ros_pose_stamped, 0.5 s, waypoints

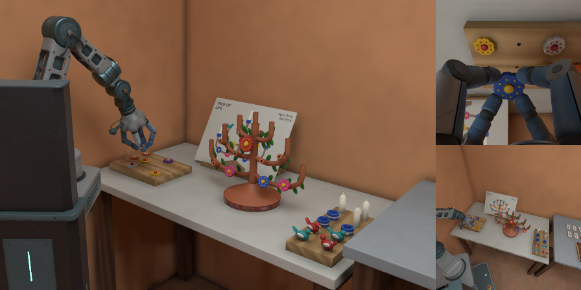R 490 -194 151, 32 -28 -91, 95 12 30, 34, tips 0 -27 157, 28 0 157, 0 27 157, -26 0 157. Base. Camera -1284 -445 712, 95 -2 -30, -2 -100 2
pose: {position: {x: 0.4905, y: -0.1943, z: 0.1512}, orientation: {x: 0.664, y: 0.716, z: 0.009, w: 0.217}}
gripper: {position: 0.0343}
thumb: {thumb_x: 0.0000, thumb_y: -0.0267, thumb_z: 0.1567}
index: {index_x: 0.0278, index_y: 0.0000, index_z: 0.1568}
middle: {middle_x: 0.0000, middle_y: 0.0266, middle_z: 0.1573}
ring: {ring_x: -0.0256, ring_y: 0.0000, ring_z: 0.1571}
base: {forward: 0.0000, left: 0.0000, turn_left: 0.000}

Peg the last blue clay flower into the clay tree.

pose: {position: {x: 0.3570, y: -0.3396, z: 0.1559}, orientation: {x: 0.597, y: 0.643, z: 0.017, w: 0.479}}
gripper: {position: 0.0197}
thumb: {thumb_x: 0.0000, thumb_y: -0.0152, thumb_z: 0.1516}
index: {index_x: 0.0104, index_y: 0.0000, index_z: 0.1485}
middle: {middle_x: 0.0000, middle_y: 0.0078, middle_z: 0.1487}
ring: {ring_x: -0.0079, ring_y: 0.0000, ring_z: 0.1488}
